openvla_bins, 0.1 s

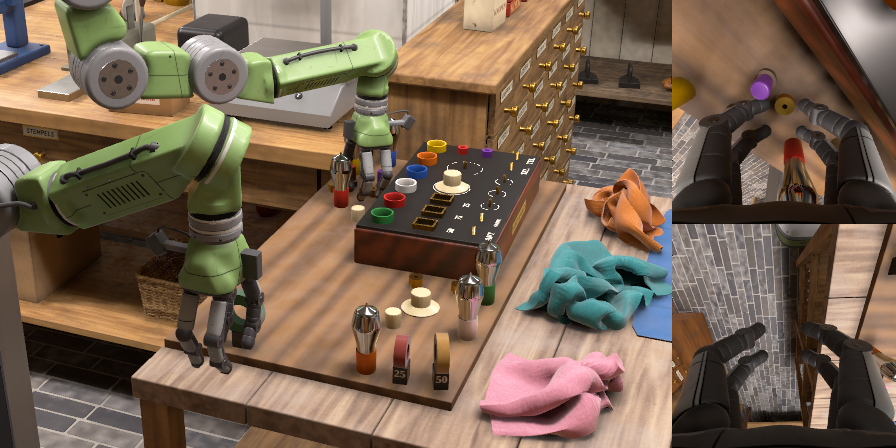R -134 145 1257, 0 90 43, 38 -40 84, 40, tips 18 -28 146, 18 28 146, -18 28 146, -18 -28 146. L 54 -67 1978, -6 91 41, 40 40 -83, 31, tips 18 23 147, 18 -24 146, -18 -23 147, -18 23 147. Base. Camera 821, 0 -90 -43

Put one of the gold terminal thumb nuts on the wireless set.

128 128 128 128 128 128 81 128 128 128 128 128 128 128 128 128 128 128 128 128 128 128 128 128 128 45 128 128 128 128 128 128 128 128 128 128 128 128 128 128 128
